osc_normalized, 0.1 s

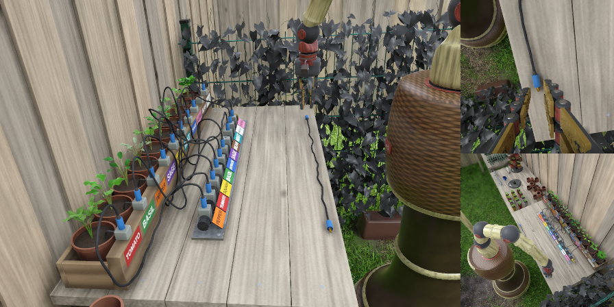R 411 -401 67, -1 -5 -100, 99 -16 0, 22. Base. Camera 524 1026 579, 13 -88 -45, -99 -11 -7

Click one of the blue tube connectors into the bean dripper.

[0.000, -0.004, -0.002, 0.000, 0.000, 0.000, 0.67, 0.000, 0.000, 0.000]
